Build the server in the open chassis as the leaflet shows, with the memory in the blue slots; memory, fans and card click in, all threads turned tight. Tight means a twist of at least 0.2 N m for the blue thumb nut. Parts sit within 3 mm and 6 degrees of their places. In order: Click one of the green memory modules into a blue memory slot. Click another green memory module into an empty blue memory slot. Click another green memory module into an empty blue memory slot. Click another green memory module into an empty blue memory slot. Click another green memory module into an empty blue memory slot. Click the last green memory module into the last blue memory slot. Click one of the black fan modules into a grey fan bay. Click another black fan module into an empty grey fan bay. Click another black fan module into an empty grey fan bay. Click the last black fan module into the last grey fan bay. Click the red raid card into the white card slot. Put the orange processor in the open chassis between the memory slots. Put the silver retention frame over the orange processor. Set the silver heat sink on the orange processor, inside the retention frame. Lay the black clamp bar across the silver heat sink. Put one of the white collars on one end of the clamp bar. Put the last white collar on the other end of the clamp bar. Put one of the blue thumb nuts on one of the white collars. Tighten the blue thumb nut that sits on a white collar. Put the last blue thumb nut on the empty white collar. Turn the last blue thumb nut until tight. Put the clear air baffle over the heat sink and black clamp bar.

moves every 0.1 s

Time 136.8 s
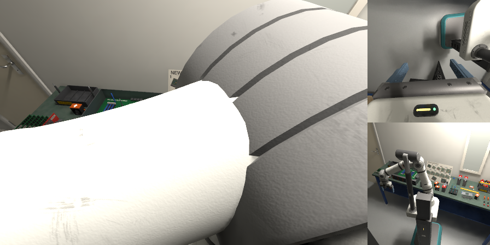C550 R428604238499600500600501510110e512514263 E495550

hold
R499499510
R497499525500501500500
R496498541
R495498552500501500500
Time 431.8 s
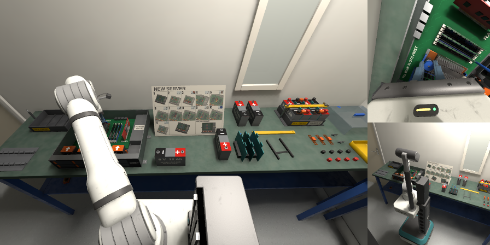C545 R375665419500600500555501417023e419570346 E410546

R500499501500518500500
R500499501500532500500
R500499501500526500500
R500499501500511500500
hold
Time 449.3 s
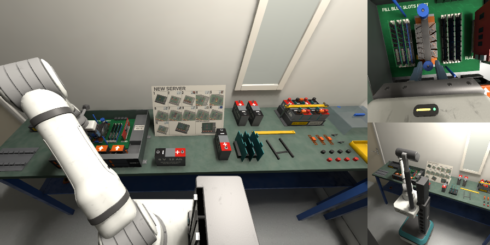C545 R376664388500597523600500502032e419543323 E410546

R499501499483500499500
R500501500484500500500
R500500499487500500500
R500500499490496500500
R500500500495477499500
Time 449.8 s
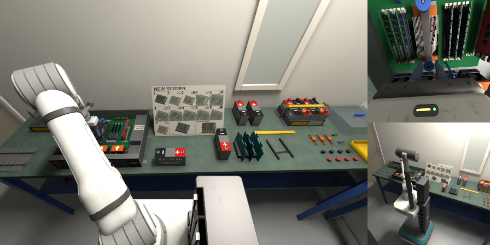C545 R375665388500600500600500507032e419549329 E410546

R500500500498457500500
R500499500500445500500
R500499500500442500500
R500500500500441500500
R500500500500442500500
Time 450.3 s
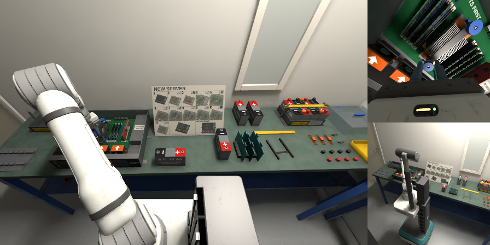C545 R375665388500600500552500586032e419549330 E410546

R500500500500442501500
R500500500499442501500
R500500500500442500500
R500500500500442500500
R500499499500442500500
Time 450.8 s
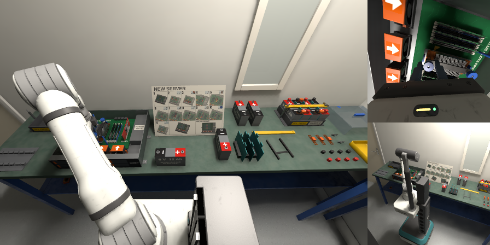C545 R375665388500600500454500589032e419549330 E410546

R500499500500442500500
R500500500500441500500
R500500500500441501500
R500500500500442501500
R501500500500442500500
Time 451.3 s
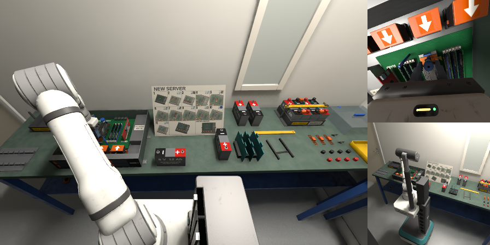C545 R375665388500600500400500508032e419549329 E410546

R500500500500442500500
R499500499500447499489
R499500499500466499500
R500500499500486499500
hold
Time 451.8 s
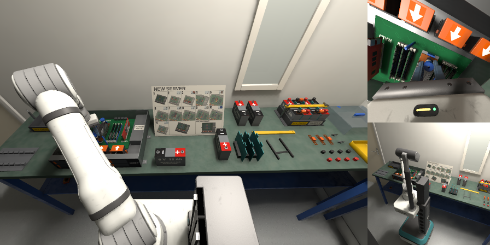C545 R375665388501600501414501449024e418549329 E410546

R499500500500503501500
R500500501500523501497
R500500501500546501500
R500500500500560500500
R500500500500564500500
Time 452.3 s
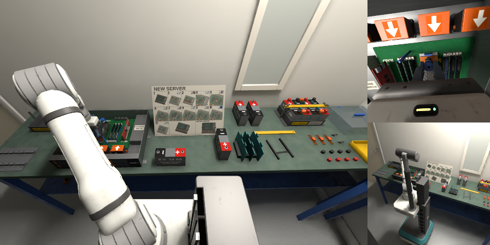C545 R375665388500600500401500510024e419549329 E410546

R500500500500564500500
R500500500500564500500
R500500500500563499500
R500499500500563499500
R500499500501563499500
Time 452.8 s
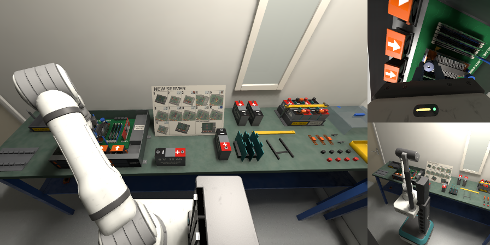C545 R375665388500600500465500594024e419549329 E410546

R500499500501564500500
R500499500500564500500
R500499500500564500500
R500499500500563500500
R500499500500563500500
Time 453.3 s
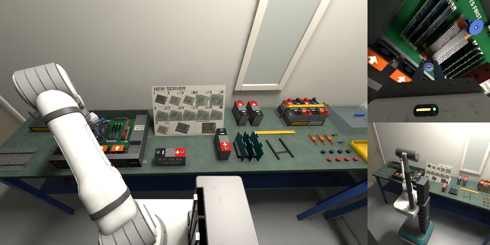C545 R375665388500600500568500573024e419549329 E410546

R500499500500564499500
R500499500500564499500
R500499500500563500500
R500499500501563500500
R500499500501564499500
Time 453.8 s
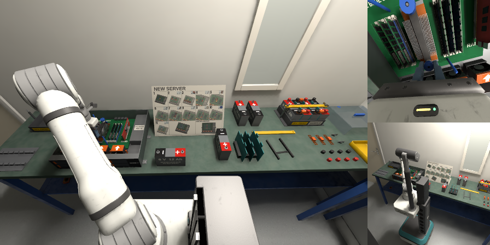C545 R375665388500600500596500471024e419549330 E410546

R500499500500564499500
R500499500500563500500
R500499500500563500500
R500499500500563499500
R500499500500560499500
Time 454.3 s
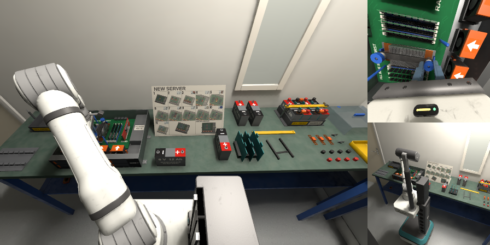C545 R375665388500600499517499402024e419549330 E410546

R500499500501539500500
R500499500501516500500
hold
hold
R500499500500500500509
hold
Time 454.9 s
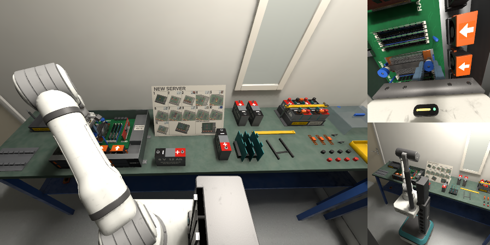C545 R375665388500600500493500400024e419549329 E410546

hold
hold
R500500500500496500500
R500500500500475500500
R501500500500453500500
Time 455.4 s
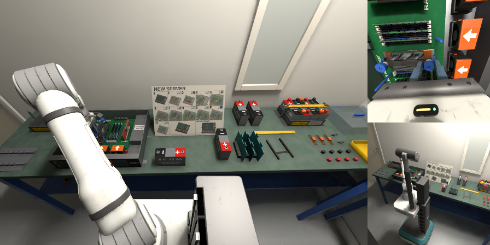C545 R375665388500600500515500401033e419549329 E410546

R501500500499440500500
R500500500499437500500
R500500500499436500500
R500500500500437501500
R500500500500437501500
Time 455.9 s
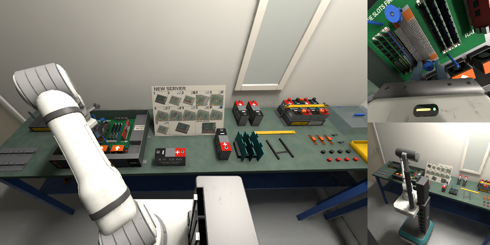C545 R375665388500600500595500468033e419549330 E410546

R500500500500437500500
R500499500500436500500
R500499500499437500500
R501500500499437500500
R500500500500437500500
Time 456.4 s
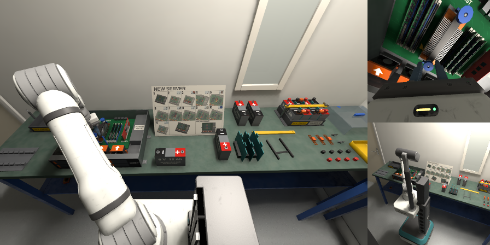C545 R376665388501600500571500571033e419549330 E410546

R500500500500436501500
R500499500500436501500
R501500500500437500500
R500500500500437500500
R499500500500437500500
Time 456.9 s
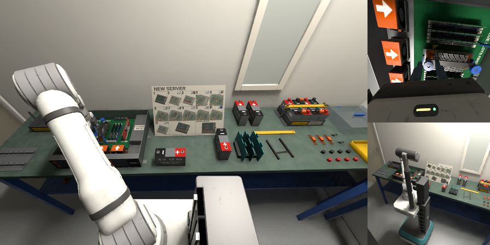C545 R376665388500600500468500595033e419549329 E410546

R500500500499437500500
R500500500500437500500
R500500500500437501500
R500499500500436501500
R500499500500436500500
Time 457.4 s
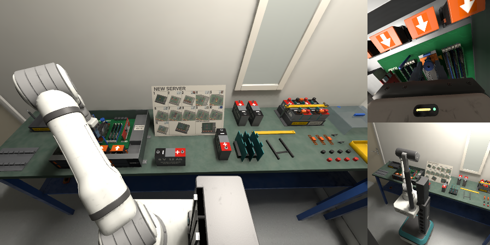C545 R375665388500600500401500514033e419549329 E410546

R500500500500437500500
R500500499500442499500
R500500499500462499500
hold
hold
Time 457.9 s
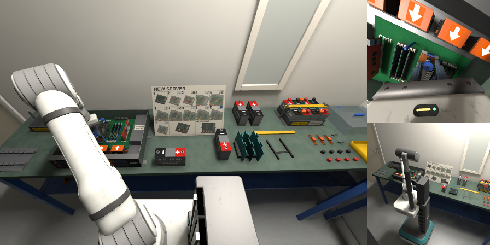C545 R375665388501600501414501450033e419549329 E410546

R500500500500500500500
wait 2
R501500501500504501500
R501500501499508501488
R501500501499507501500
hold
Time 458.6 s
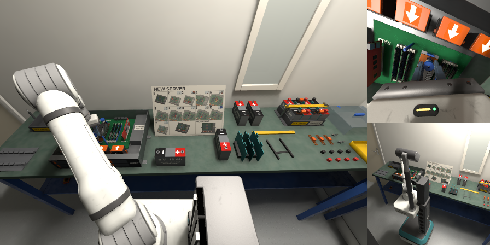C545 R375665388500600500410500456025e419549330 E410546

hold
hold
hold
R500500500500525500500
R500500500500550500500
R500500500501563500500
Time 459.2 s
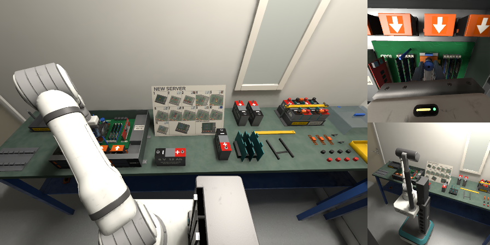C545 R375665388500600500400500499025e419549330 E410546

R500500500501564499500
R500500500500564499500
R500500500500564500500
R500500500500564500500
R500500500500564500500
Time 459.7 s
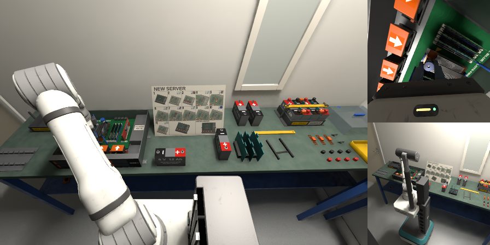C545 R375665388500600500455500589025e419549329 E410546

R500499500500564500500
R500499500500564500500
R500499501500565499500
R500499501500565499500
R500499501500564500500
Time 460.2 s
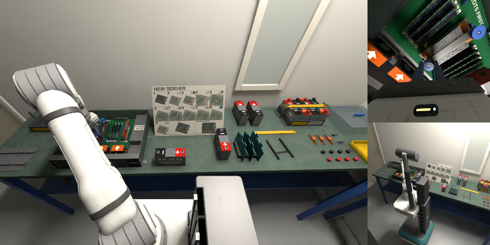C545 R376665388500600500561500579025e419549330 E410546

R500499501501564500500
R500499501501564500500
R500499501500564500500
R500499501500564500500
R500499501500565499500
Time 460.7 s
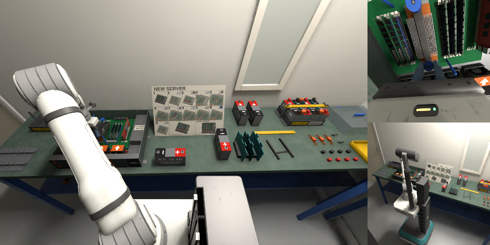C545 R375665388500600500598500480025e419549330 E410546

R500499501501565499500
R500499501501564499500
R500499501500564500500
R500499501500564500500
R500499501500564500500
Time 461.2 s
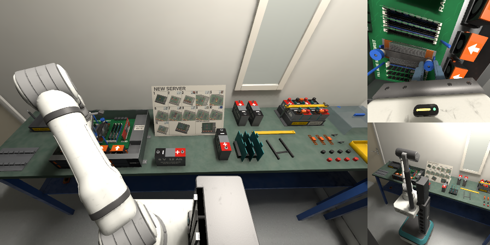C545 R375665388500600499524499403025e419549330 E410546

R500499501501564499500
R500499501501564499500
R500499501501560500500
R500499501500540500500
R500499500500517500500
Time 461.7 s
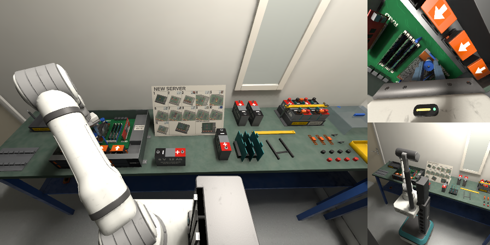C545 R375665388500600499438500421025e419549330 E410546

hold
hold
R500499500500499500510
R500499500500500500508
hold
hold
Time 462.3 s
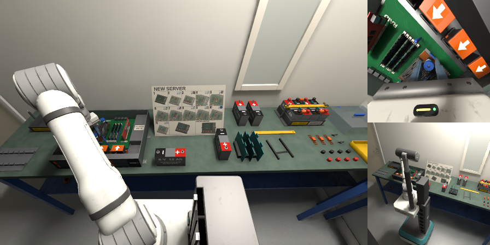C545 R375665388500600500437500422033e419549330 E410546

R501500500500495500500
R501500500500475500500
R500500500500453501500
R500500500500440501500
R500500500500437500500
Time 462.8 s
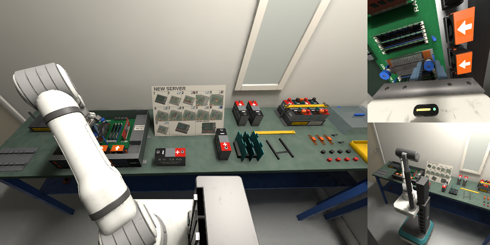C545 R376665388500600500498500400033e419549330 E410546

R500500500500436500500
R500500500500436500500
R500500500500437500500
R500499500500437500500
R500500500499437500500
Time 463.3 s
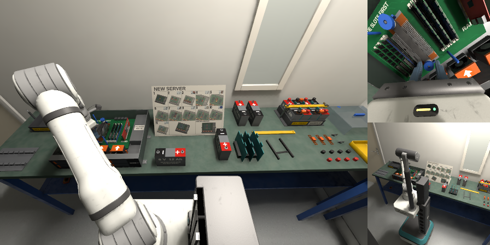C545 R375665388500600500589500454033e419549329 E410546

R500500500499437500500
R501500500499437500500
R500499500500436501500
R500499500500436501500
R500500500500437500500
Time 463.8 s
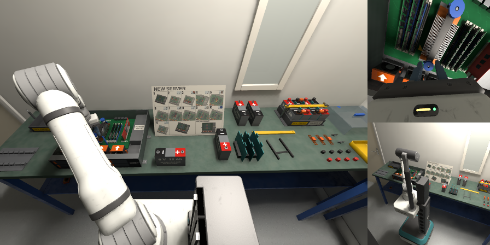C545 R375665388500600500581500559033e419549330 E410546

R500500500500437500500
R500500500500437500500
R500500500500437500500
R500500500500437500500
R500500500500436500500
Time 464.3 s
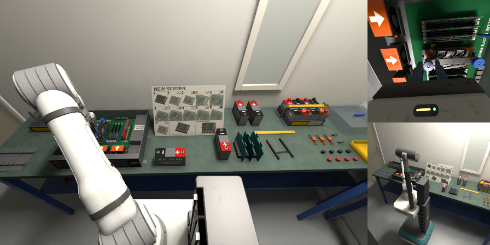C545 R375665388500600500484500599033e419549329 E410546

R500500500500436500500
R501500500500437500500
R500500500499437500500
R500499500499437500500
R500499500500437501500
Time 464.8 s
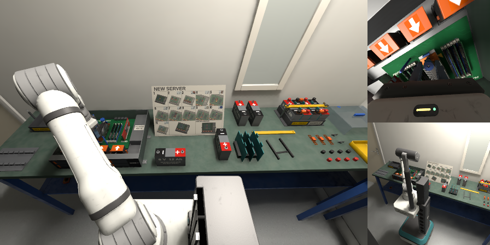C545 R375665388500600500405500530033e419549330 E410546

R500499500500437501500
R500500500500441501488
R500501500500461500500
R500500500500484500500
R500499500500497500500
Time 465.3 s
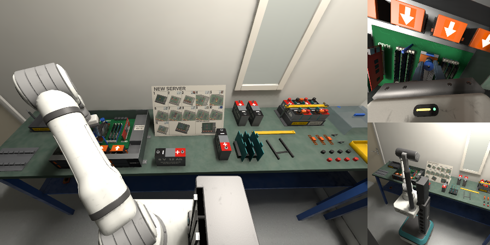C545 R375665388500600500407500463024e419549330 E410546

hold
hold
R501499500500504500500
R501499500500525500500
R501499500500547500500
R500499500500560500500
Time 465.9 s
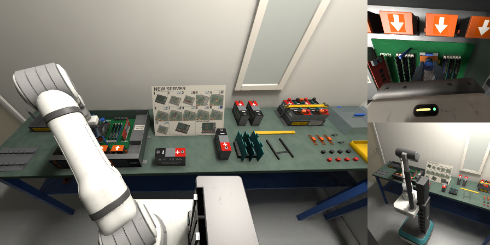C545 R376665388500600500400500495024e419549330 E410546

R500499500500563500500
R500499500500564499500
R500499500500564499500
R500499500500563499500
R500499500500563500500
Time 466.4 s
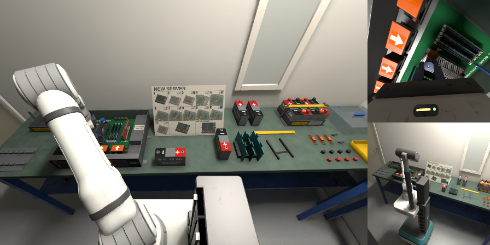C545 R376665388500600500450500587024e419549330 E410546

R500499500500563500500
R500499500500564499500
R500499501500564499500
R500499501500563499500
R500499501501563500500
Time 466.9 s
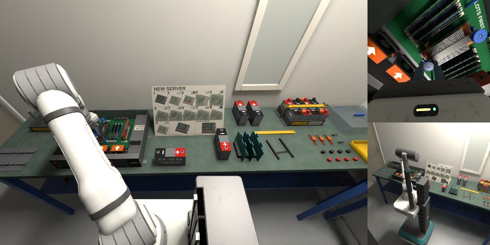C545 R376665388500600500555500583024e419549330 E410546

R500499501501564500500
R500499501501564500500
R500499501500563500500
R500499501500563499500
R500499501500563499500
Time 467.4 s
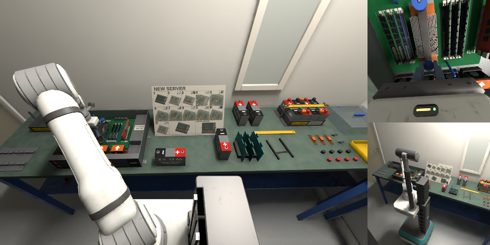C545 R375665388500600500599500488024e419549330 E410546

R500499501501564499500
R501499501501564500500
R501499501501563500500
R501499501500563500500
R501499501500563500500
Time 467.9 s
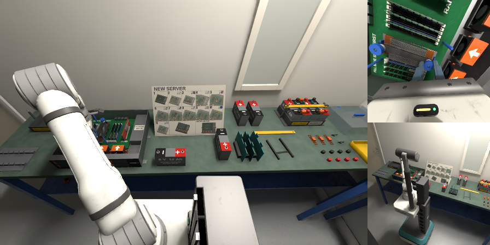C545 R375665388500600500534500406024e419549330 E410546

R501499501500564499500
R501499501500564499500
R501499501500559499500
R501499500501539500500
hold
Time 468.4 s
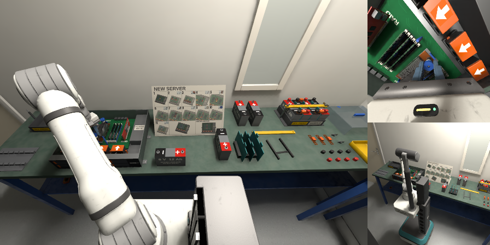C545 R375665388500600500440500420024e419549330 E410546

hold
hold
R501499500500500499509
hold
hold
hold
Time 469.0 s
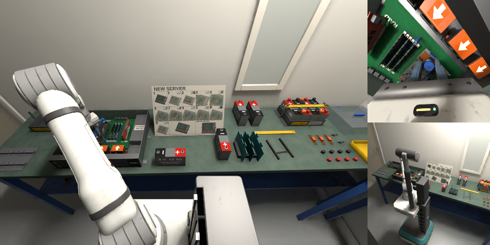C545 R376665388500600500438500422033e419549330 E410546

R500500500500487500500
R500500500500463500500
R500500500499444501500
R500499500499438501500
R500500500500437500500
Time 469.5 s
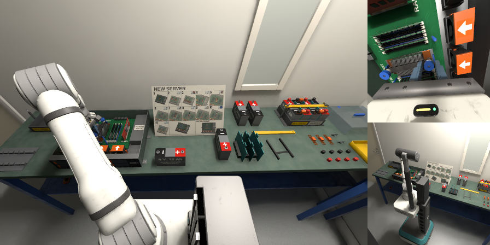C545 R376665388500600499498499400033e419549330 E410546

R500500500500437500500
R500500499500436500500
R500499500500437501500
R500499500500437501500
R500500500500437500500
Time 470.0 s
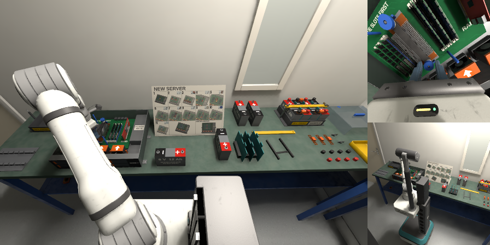C545 R375664388500600500588500453033e419549329 E410546

R500500500500436500500
R500500500500436500500
R500500500500437500500
R500500500500437500500
R500500500500437500500
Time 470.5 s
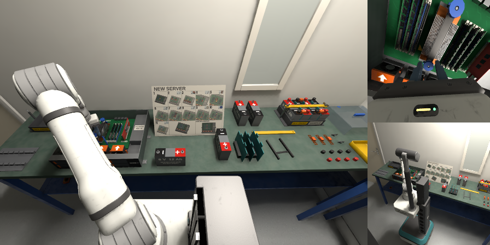C545 R375665388500600500581500558033e419549329 E410546

R500499500500437500500
R501500500500437500500
R500500500500436500500
R500500500500436500500
R500499500500437500500
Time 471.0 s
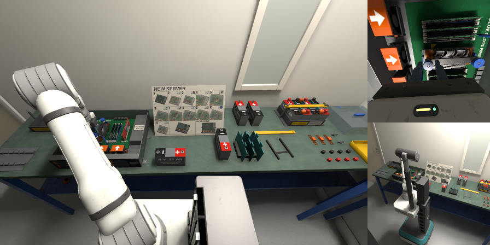C545 R376665388500600500484500599033e419549329 E410546

R500500500500437500500
R500500500500437500500
R500500500500437500500
R500499500500437500500
R500499500500436500500
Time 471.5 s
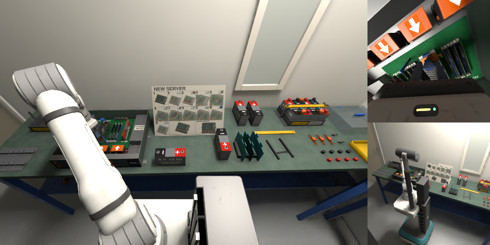C545 R376665388500600500405500530033e419549329 E410546

R500500500499436500500
R500500500499450500468
R500500500500474500500
hold
R500500500500499501500
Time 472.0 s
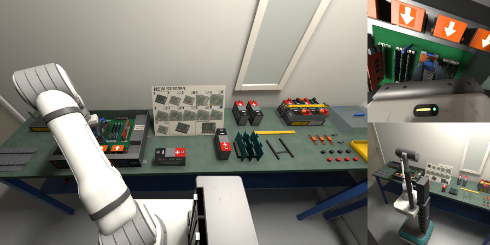C545 R375665388500600500407500463025e419549329 E410546

hold
hold
R501500500500514500500
R501500500500537500500
R501500500500555500500
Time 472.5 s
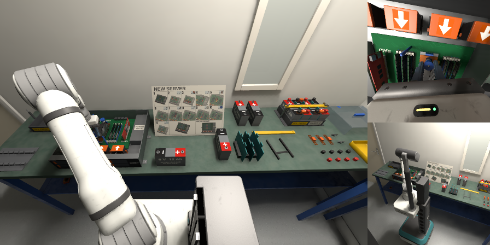C545 R376665388500600500401500484024e419549329 E410546

R500500500500562500500
R500500500500563500500
R500500500500564499500
R500500500500564499500
R500500500500563499500
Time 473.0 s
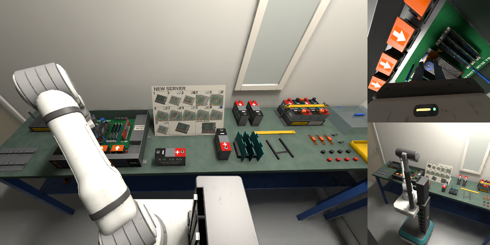C545 R376665388500600500441500581024e419549330 E410546

R500500500500563500500
R500499500500563500500
R500499500500564500500
R500499501500564500500
R500499501500563499500
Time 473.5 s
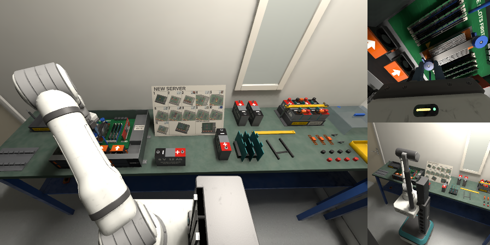C545 R376665388500600500546500589024e419549329 E410546

R500499501500563499500
R500499501500563500500
R500499501501564500500
R500499501501564500500
R500499501501563499500
